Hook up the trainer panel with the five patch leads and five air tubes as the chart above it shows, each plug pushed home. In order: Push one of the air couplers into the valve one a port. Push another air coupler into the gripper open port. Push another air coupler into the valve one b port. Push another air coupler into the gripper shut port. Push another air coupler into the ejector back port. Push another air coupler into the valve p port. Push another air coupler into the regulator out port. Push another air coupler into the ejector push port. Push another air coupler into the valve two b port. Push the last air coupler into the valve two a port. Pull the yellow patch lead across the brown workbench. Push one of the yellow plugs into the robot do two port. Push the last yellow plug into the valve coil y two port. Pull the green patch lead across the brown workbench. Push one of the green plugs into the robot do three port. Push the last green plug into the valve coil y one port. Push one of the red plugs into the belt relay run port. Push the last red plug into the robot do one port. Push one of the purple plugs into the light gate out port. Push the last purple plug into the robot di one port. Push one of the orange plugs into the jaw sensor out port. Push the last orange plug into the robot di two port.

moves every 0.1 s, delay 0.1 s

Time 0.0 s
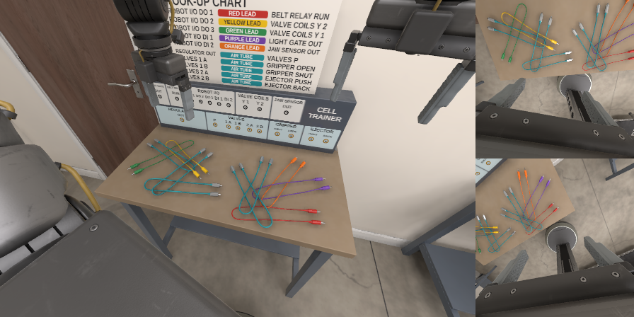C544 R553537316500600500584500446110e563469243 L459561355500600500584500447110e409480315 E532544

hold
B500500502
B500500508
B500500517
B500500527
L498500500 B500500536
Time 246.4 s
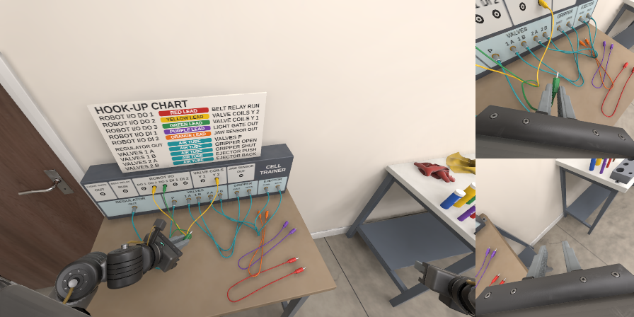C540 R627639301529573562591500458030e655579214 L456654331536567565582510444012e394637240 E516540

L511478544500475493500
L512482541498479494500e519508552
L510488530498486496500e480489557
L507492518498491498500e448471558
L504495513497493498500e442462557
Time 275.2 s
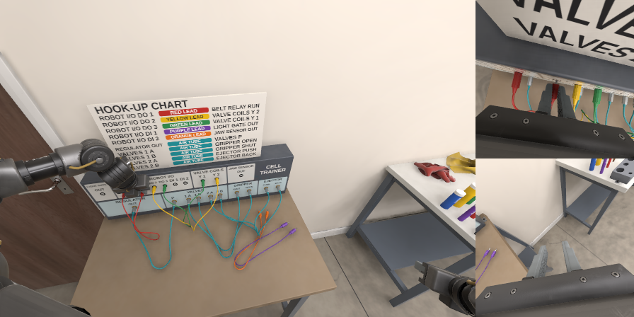C540 R627639300529573562591500458030e655579214 L404650376492591541598500518012e365570309 E516540

L499500513
L499501513
hold
L500501508
L500501504
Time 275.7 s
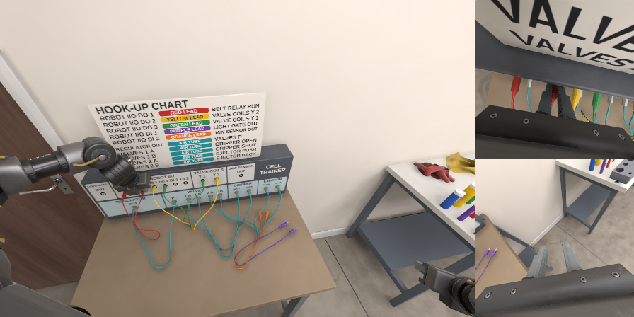C540 R627639301529573562591500458030e655579215 L403650379492591540598500518012e366570311 E516540

L501501500
hold
L501500500
L501500500
hold
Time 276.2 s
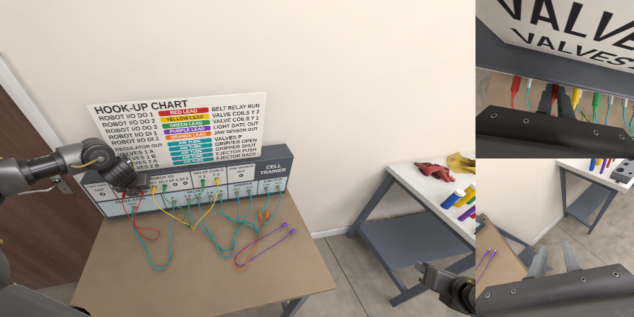C540 R627639300529573562591500458030e655579214 L403650377492591541598500518012e366570309 E516540

R500500501
L501500500500500500518
hold
hold
hold
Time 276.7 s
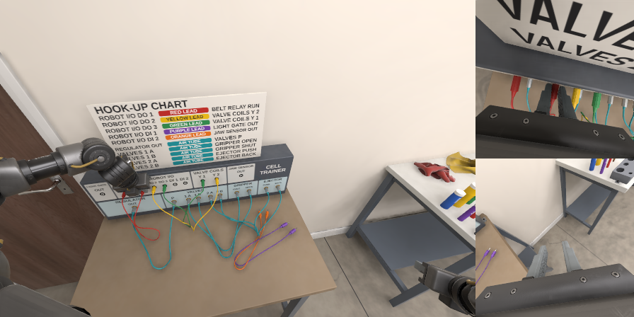C540 R627639301529573562591500458030e655579214 L404650377492591541598500518021e366570309 E516540

L500500499
L502490494
L506475487500501500500
L524469487501503500500
L546477491501507500500
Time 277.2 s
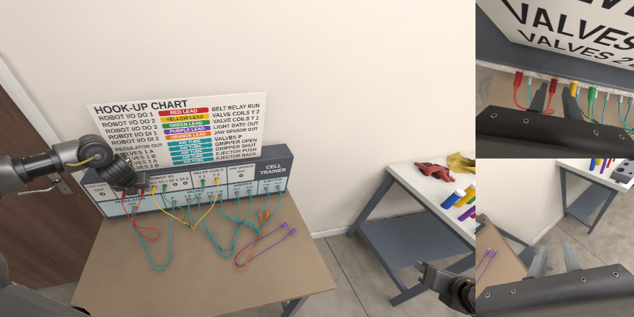C540 R627639300529573562591500458030e655579214 L405645374493591542598500517030e365568308 E516540

L566489497501510500500e529503533
L574497503501513500500e537500539
L575501503501514501500e542497541
L575502499502516500500e544496537
L574502495502517500500e546497534
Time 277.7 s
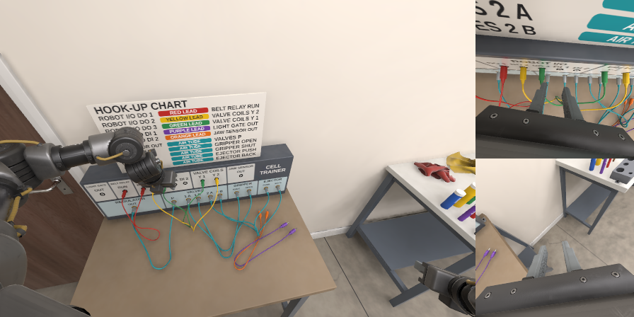C540 R627639300529573562591500458030e655579214 L436641374500590544600500499030e377568322 E516540

L574502493502517499500
L574502494502518499500
L574502494502519499500
L574502495503519499500
L574501494503519499500e549508517
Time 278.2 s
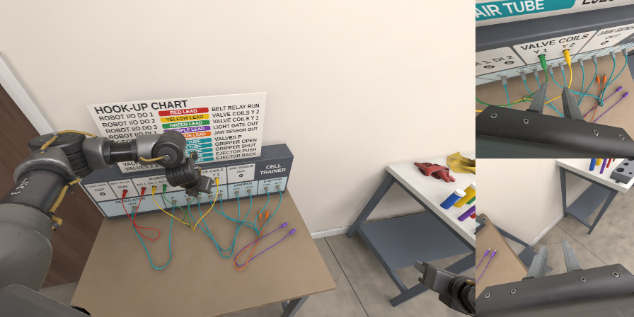C540 R627639300529573562591500458030e655579214 L471642371514588545595500470030e399570336 E516540

L573501494503519499500e548505515
L573501493502520499500
L573504493502520498500
L573507493502519498500
L572512494502518498500
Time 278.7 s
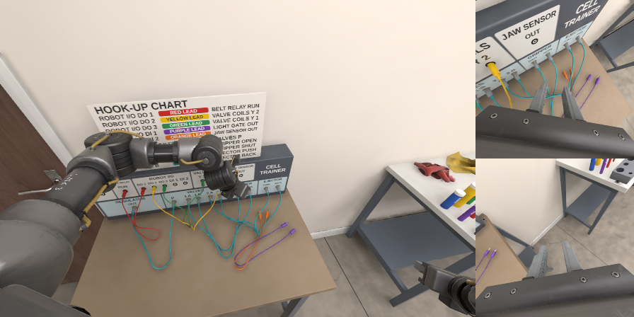C540 R627639301529573562591500458030e655579214 L506643368530586541581500441030e422574342 E516540

L572516493502518498500
L570521493502517498500
L567527493502517498500
L555538494501515498500
L541550496501513498500e532527486
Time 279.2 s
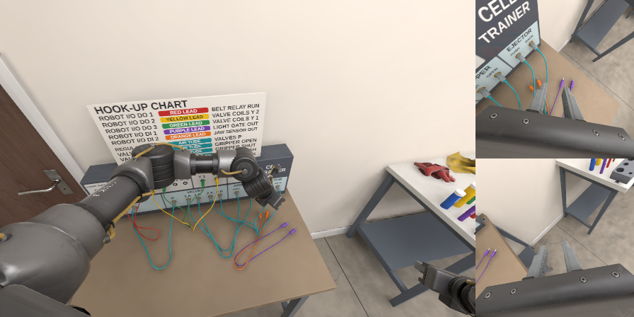C540 R627639301529573562591500458030e655579214 L540653365543584533561500421030e446582341 E516540

L526555497501511498500e523528485
L516553498501509498500e518526486
L510543499501506498500
L507534499501503499500
L504520500
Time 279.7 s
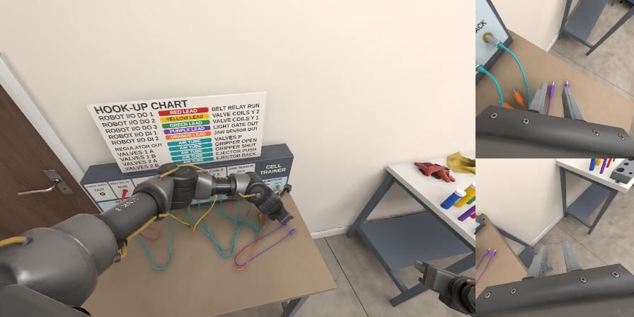C540 R627639300529573562591500458030e655579214 L551676364549583527548500412030e459594335 E516540

L500510500
L499502500
hold
hold
hold
